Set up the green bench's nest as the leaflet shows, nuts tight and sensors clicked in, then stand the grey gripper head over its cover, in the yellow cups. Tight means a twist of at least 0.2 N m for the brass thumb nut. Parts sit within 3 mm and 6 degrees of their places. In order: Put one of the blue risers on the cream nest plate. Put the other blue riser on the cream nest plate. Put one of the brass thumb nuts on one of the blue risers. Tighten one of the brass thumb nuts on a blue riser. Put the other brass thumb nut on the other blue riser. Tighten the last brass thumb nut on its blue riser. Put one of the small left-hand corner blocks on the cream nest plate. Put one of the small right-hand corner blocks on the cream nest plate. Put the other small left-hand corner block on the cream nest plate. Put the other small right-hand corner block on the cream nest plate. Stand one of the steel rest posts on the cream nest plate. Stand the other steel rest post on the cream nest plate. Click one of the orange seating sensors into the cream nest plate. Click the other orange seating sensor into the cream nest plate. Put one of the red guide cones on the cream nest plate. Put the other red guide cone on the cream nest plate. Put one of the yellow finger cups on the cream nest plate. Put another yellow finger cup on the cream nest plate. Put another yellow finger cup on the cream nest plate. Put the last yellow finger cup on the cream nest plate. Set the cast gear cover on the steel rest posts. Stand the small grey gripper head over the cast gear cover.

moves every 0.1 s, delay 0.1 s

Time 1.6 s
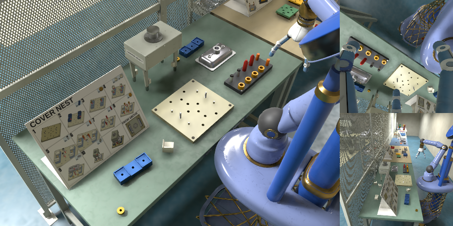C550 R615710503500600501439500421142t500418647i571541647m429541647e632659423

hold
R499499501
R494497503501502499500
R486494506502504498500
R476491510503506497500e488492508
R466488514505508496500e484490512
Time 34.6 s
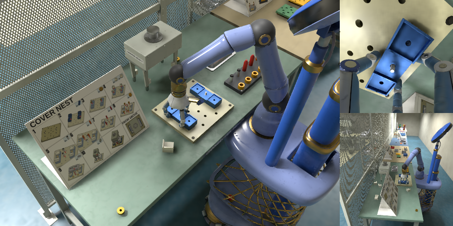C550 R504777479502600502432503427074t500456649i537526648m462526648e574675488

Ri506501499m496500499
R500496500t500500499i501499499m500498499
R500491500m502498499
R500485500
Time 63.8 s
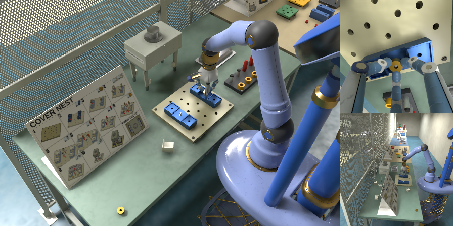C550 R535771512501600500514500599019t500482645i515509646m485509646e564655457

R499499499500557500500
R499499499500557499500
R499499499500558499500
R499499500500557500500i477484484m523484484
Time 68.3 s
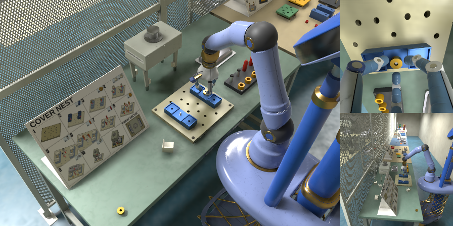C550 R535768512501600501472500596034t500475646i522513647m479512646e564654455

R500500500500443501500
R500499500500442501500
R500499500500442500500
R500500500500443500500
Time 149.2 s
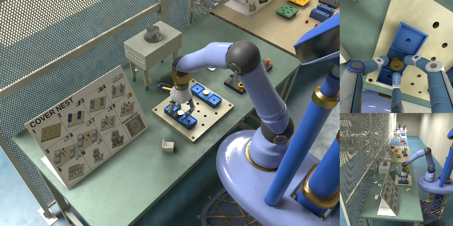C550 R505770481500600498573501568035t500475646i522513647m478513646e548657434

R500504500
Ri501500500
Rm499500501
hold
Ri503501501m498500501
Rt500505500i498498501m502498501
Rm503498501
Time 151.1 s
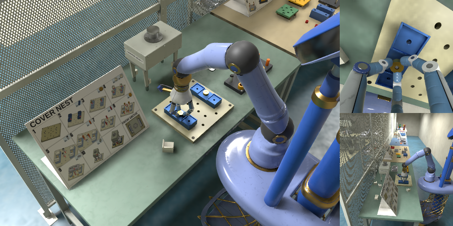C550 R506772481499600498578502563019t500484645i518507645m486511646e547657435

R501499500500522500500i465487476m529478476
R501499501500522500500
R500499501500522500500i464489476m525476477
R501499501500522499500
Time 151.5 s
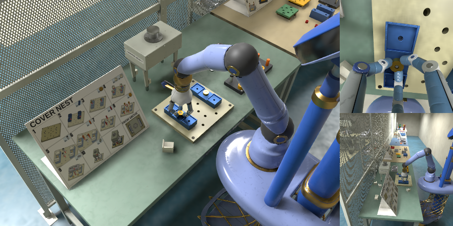C550 R506772481499600498593502536019t500483646i519506645m489512645e547657433

R501499501500523499500e494504492
R501499501500522500500i463490475m524475477
R501499501500522500500
R501500501500523500500m523473477
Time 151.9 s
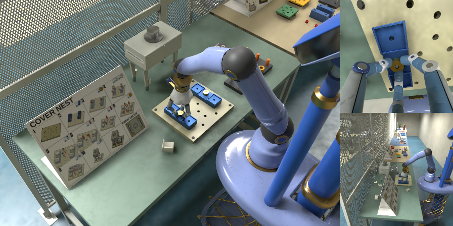C550 R506772480498600498600502506019t500483646i519506645m489512645e545658430

R501499501500518499500
R502499501500510499500t501526484i462492475m521471477
hold
Rt501526484i461493475m521470477
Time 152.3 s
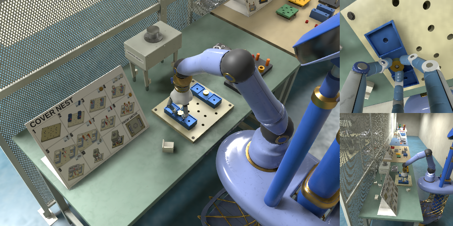C550 R505772480498600499599502487019t500483646i519505645m490513645e544659428

R502499502500501500500
Rt501526484i461494475m520469477
hold
R501500502500505500500t501527484i461494475m520469476
R501500502500512500500t501527484
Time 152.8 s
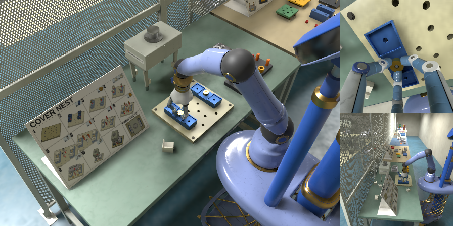C550 R506772480498600499599502487018t500483646i518507645m487508645e544659429

R502500501500517499500t501526484m526482479
R503500500500518499500t501525484i462489474m526493484
R504500496499514499500i471480477m525504488
R504500495
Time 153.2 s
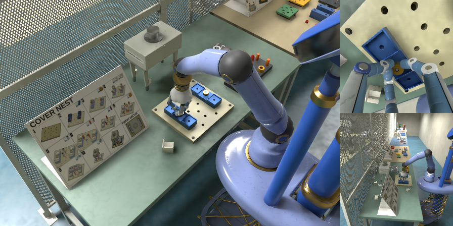C550 R505772482497600500595502469014t500487644i512510645m490487637e543660428

hold
Ri470484476
hold
Rt500512494i483492490m513500494
Rt500499500i500499500m501500500
Ri501500500m499501500
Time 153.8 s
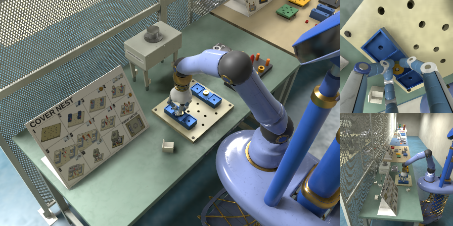C550 R505772482497600500593502463014t500487644i513507645m490487637e542660427

Rt500500499i501501500m498502500
R502501497500500500500t500501499i500502500m498503501
Rt500500498i501503499m497503501
Rt500495500i505505500m488510506
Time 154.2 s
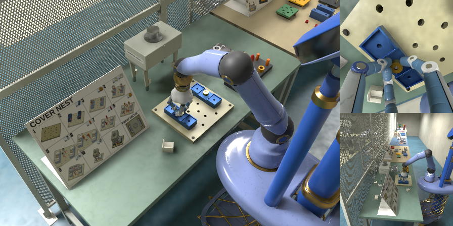C550 R506772481497600500593502462020t500482645i516507646m489486636e543660427

Rt500493501i506506500m485519509
Rt500492502i504503501m485528511
R500501499t500496501m487528509
R499499500m498514503
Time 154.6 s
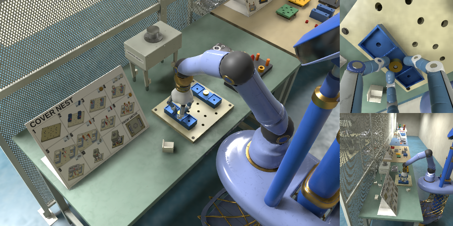C550 R506772481497600500593502462031t500477645i521512646m477503644e543660427

R500496500t500497502m502506501
R501495499500493500500t500500501i496498499m506501499
R500496499500482500500t500505498i491495496m510496496
R499498500500469500500t500499500i501501500m500499500
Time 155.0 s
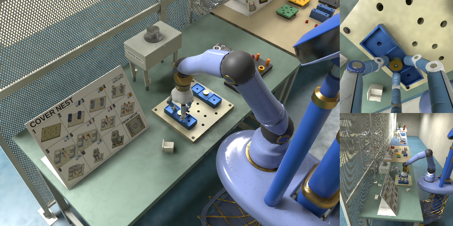C550 R506771481497600500593502463035t500475646i521512646m477513647e544659427

R499497500499457500500t500497501
R499497500499450500500i506503503
R500500501500448500500i503501501
R500503500500452501500
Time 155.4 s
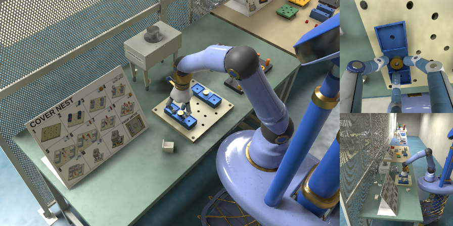C550 R506769481499600498598502521033t500475646i521512646m478512646e547657431

R500503500500462501500m500501500
R500504500500475500500
R500505500500489500500
R500504500500497500500
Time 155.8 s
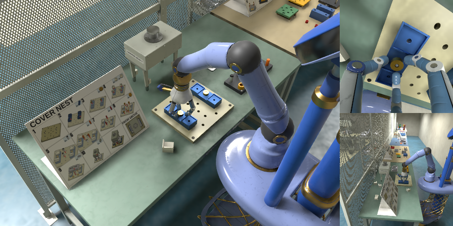C550 R506771481500600498574502568035t500474647i522513646m478512646e548657435

Rm498501501
hold
Ri502501501m497501502
hold
Rt500505500i498498501m501499501
Rm502498501
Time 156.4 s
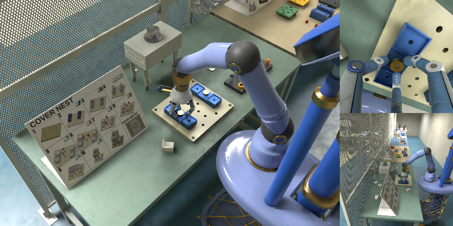C550 R506771481500600498569501572032t500474647i520512646m480512646e548657435

Rt500505500i497498501m503498501
Rt500505500i496498500m502498501
Rt500505500i495497500m498501500
Rt500505500i499500500
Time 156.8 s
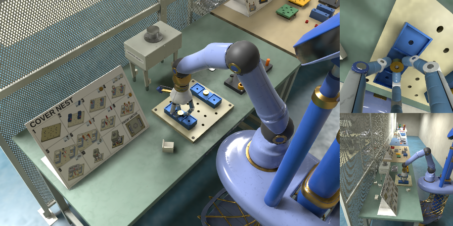C550 R506772481500600498569501572023t500481647i518510647m483510647e548657435

Rt500505497i492495496m508495496
Rt500515491i479488487m521487488
Rt500523486i470482478m531481479
Rt500520489i473484482m526485483
R500499500500505500500t500518490i475485484m524488486
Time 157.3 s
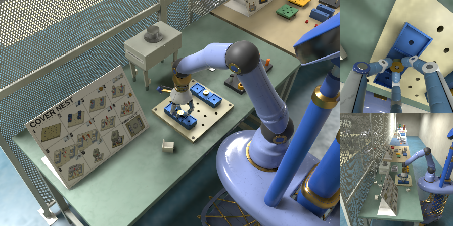C550 R506772481500600498570501572019t500483646i516510646m484508645e547657435

R500499501500513500500
R500499501500519500500i475486484
R500499501500522500500
R500500501500522500500t500521488i470487480m524484483
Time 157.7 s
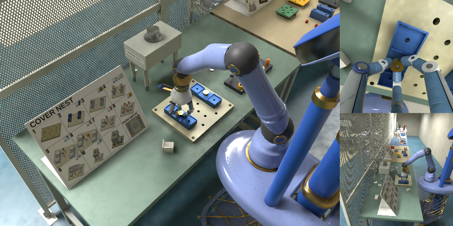C550 R506772480500600498582502557019t500483646i518507646m487510645e547657434

R500500502500522500500t500523486i466486477m525481480
R500499502500523500500t500526484i462487473m526479478
R500500503500523500500i461489474m524478479e495503493
R500500503500523500500m523476479
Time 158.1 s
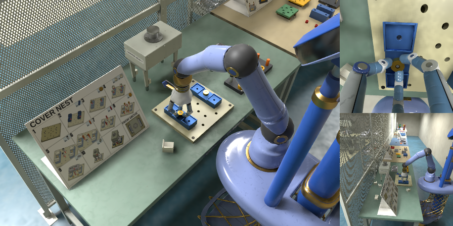C550 R506772480499600498596502529019t500483646i520504646m491513645e546658432

R501499501500522500500i462492475m523474478
R502499500500522500500i463494476m524472477
R502499500500522499500i462497476m522470477
R502499500500518499500
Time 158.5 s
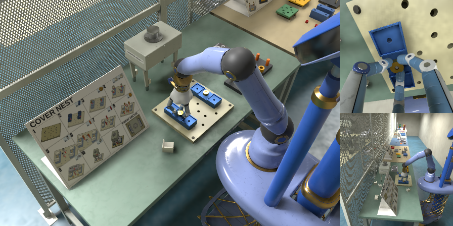C550 R505772481498600498600502498018t500484645i518500645m491515645e544659430

Rt501526484i462501476m520467476
R502499500500504500500t501525484i461502477m519465476
Rt501525484i461504477m518464476
Rt501525484i461505477m517463476
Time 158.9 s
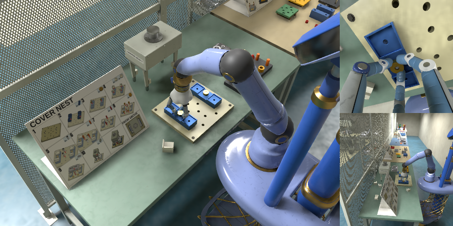C550 R505772481498600498599502486018t500484645i517499644m492516644e543659429

Rt501514494i477501490m513479489
Rt500500501i500499500m501500500
Rt500499500i501500500m499500500
Rt500499499i501502500m498500500
Rt500499499m497501500
Rt500499499i501503500m496501500
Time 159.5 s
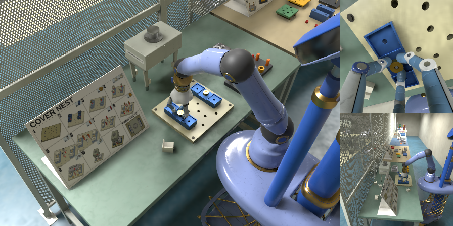C550 R505772481498600498599502486022t500481647i520498645m492517645e543659429

Rt500495500i505507501m490502502
Rt500494500i506509501m488502502
Rt500494500i502511501m485502503
R500499499500500500500t500494501i502507501m483502503
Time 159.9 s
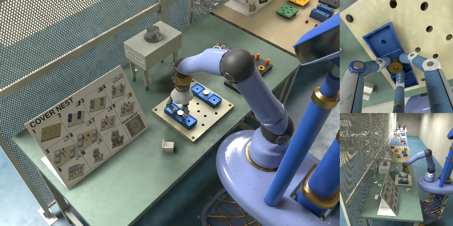C550 R506772481498600499599502486026t500478645i523504645m490515644e543659429

R500496499t500494502i498506501m483501504
R500489499t500497502m488499504
R499481496500495500500t500503499i492498498m502496500
R496476490501485500500t500512495i486492493m517490493
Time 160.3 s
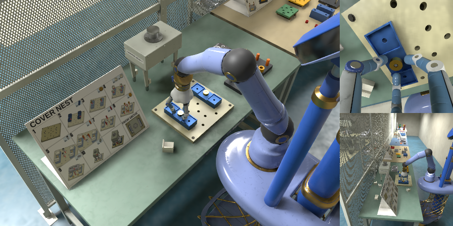C550 R506770481498600499599502486040t500472647i523513647m474514647e545658428

R493479481501473500500t500517493i480489490m524488489
R490487473501463500500t500498502i505503503m497503502
R489495468500456500500
R489499469500454500500t500490504i513508506
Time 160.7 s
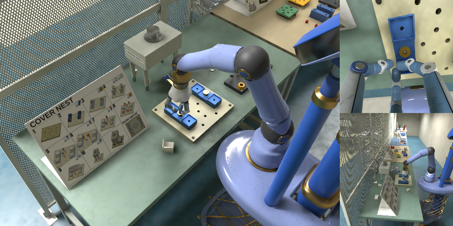C550 R504762475498600499599502513006t500485642i508505640m492505640e553654426

R489501470500454500500
R489502470500454500500
R489503469500455500500i501500500
R488503467500455500500
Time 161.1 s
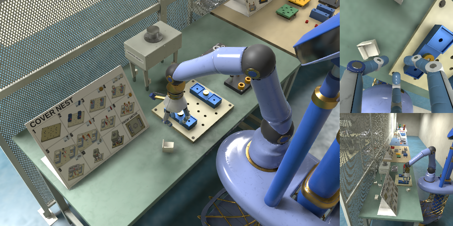C550 R499762460499600500564501577034t500475646i521513647m478513647e556653425

R489503467500460500500
R489503469500470500500
R492502477499482500500
R496501489499492500500
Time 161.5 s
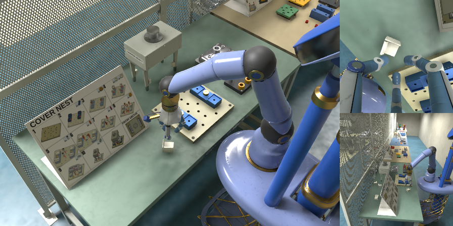C550 R494763447500600500513500599035t500475646i522513647m478513647e556653424

hold
hold
hold
R500511499t500494500i505503500m495503500
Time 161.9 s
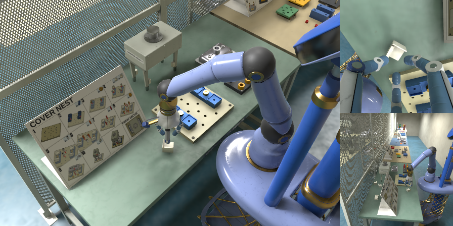C550 R493764444500600500506500600035t500475646i522513647m478513647e555653423

R500523498500500500500t500489500i510506500m490505500
R499531499500499500500t500486500i513508500m488507500e480510494
R499531499
R500527500
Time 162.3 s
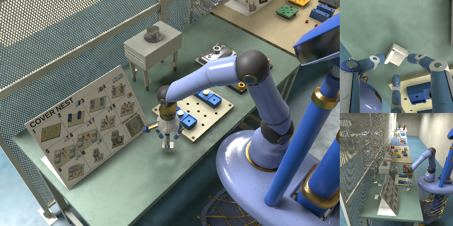C550 R493772443501600499505500600054t500464646i530517647m470517647e550656422

R500520500i502501500
R500510500
hold
hold
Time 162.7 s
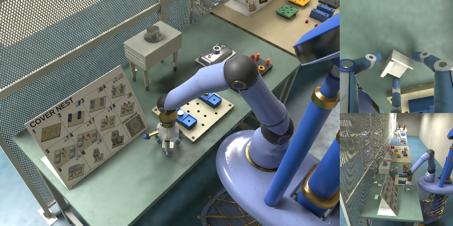C550 R493781443501600499505500600065t500459646i535521647m465520647e544659421

Rt500510500i493496500m507496500
Rt500509500i494496500
Rt500509500i494496500m507496500
Rt500507500i494496500m507496500
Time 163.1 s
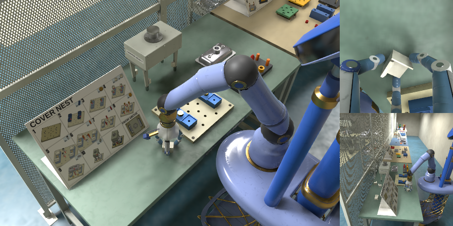C550 R493781443500600499505500600051t500468646i530518647m470517647e545659421

Ri494496500m507496500
Ri493497500m507496499
Rt500503500i492497499m509496498
Rt500505500m511496497
Rt500506499
Rt500507498m512497496
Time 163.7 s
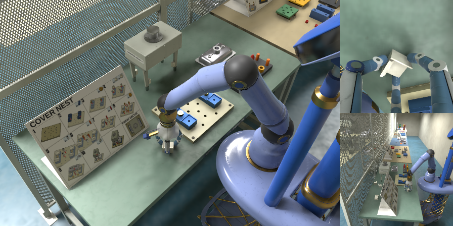C550 R493780443500600500505500600045t500472647i529515648m473515648e545659421

Rt500507497m512497497
hold
R500499500
R500491500
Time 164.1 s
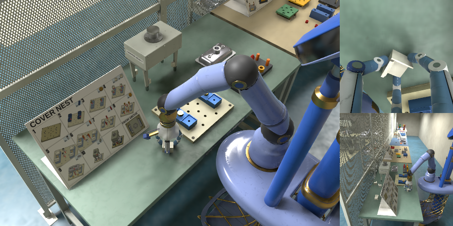C550 R493780443500600500505500600044t500474647i529516648m474517648e545659421

R501480502500499500500
R506471507500493500500
R512467515500485500500
R522469529500474500500
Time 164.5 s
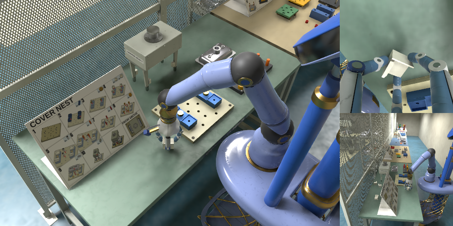C550 R493773444500600500501500600044t500474646i530516649m474517648e550656422

R531474541500464500500
R536480547500459500500
R536485547500459500500
R530499538500467499500
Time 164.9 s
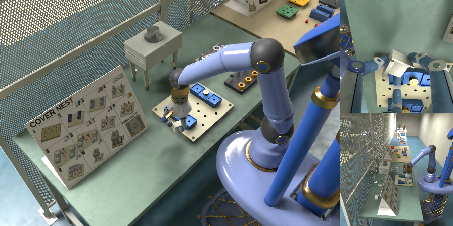C550 R505762460499600500456500590044t500474646i530516649m474517648e564650430

R522513528500478499500
R512517515501489499500
R505512506
R501506500
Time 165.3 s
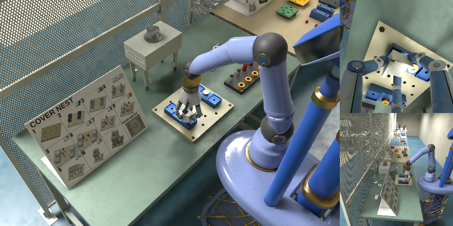C550 R514765472500600499428500569044t500474646i530516649m474517648e565650434

R500502500500500500500
R500500500
hold
hold
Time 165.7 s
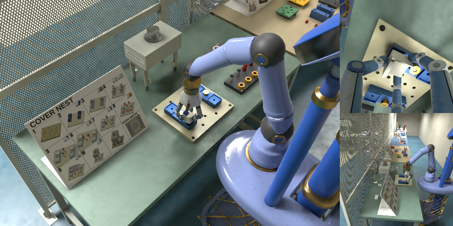C550 R515766472500600500428500569044t500474646i530516649m474517648e564650435

R500502501500502502500
R501504502500504503500
R502505502500503503500
R501506500
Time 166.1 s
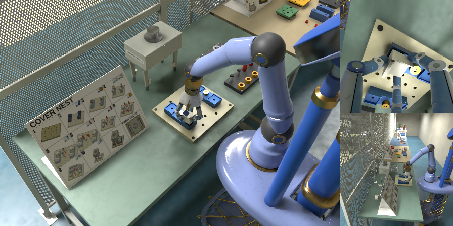C550 R515768473497600500430498571044t500474646i530516649m474517648e564650435

R500507500
R500506500
R500504500
hold
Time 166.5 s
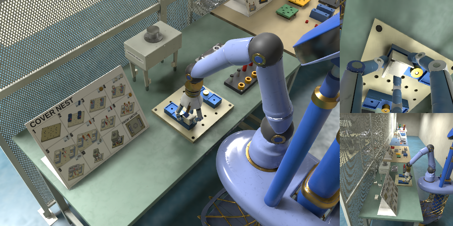C550 R515770473496600500430497571044t500474646i530516649m474517648e563651435

Rt500498500m508496498
hold
Ri493498498m506497498
Rt500501500i498500500m502499500
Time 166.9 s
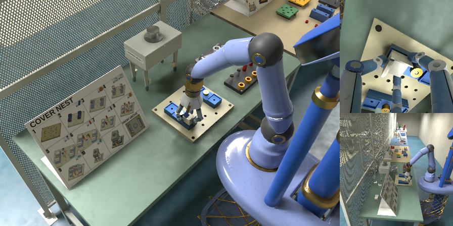C550 R515770473496600500430497571045t500472647i530515649m474517648e563651435

Rt500502500i500501500m500501500
Rt500501500i501502500m499501500
Rt500499500i501502500m498502500
Rt500498499i502502499m497502500
Rt500494499i504503499m494503500
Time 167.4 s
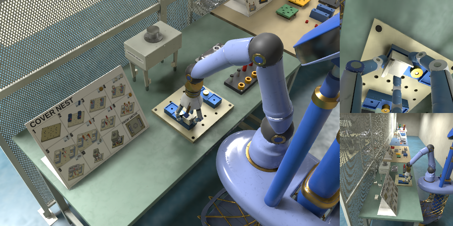C550 R515770473496600500430497571047t500472647i532517649m474517647e563651435

Rt500491500i504503499m491504500
Ri501501499m494502500
Ri498500499m498500499
R500499500m501498499
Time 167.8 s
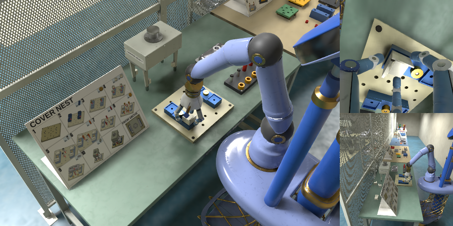C550 R515771473496600500430497571061t500464646i535519648m466521647e562651436

R500493500
R500486500
R500480500
R499476501500498500500
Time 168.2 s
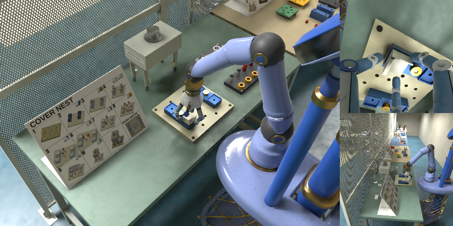C550 R515768473496600500430497572060t500463647i533519647m467519646e565650435

R492468503501485499500
R484463505501471499500
R477466507501461499500
R474471509501456499500
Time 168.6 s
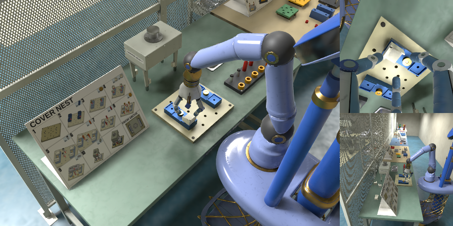C550 R512755474497600500417497556059t500463647i533519647m467519646e571648434

R473475509500453498500
R473476509500453499500
R472475510500455499500
R472474510500458499500e480507504
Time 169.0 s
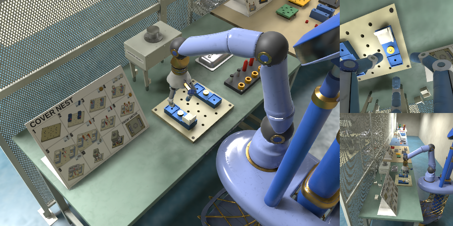C550 R501744477499600500400499494059t500463647i533519647m467519646e565650436

R475478508500468500500
R480483506500479500500
R489491504500490500500
R495497502
